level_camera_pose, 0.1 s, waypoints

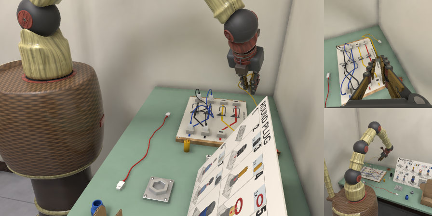R 292 336 840, 35 78 52, 85 -2 -53, 15. Camera 531, 0 45 89, 100 0 0
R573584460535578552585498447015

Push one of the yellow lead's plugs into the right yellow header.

R568595452533574558588499452000
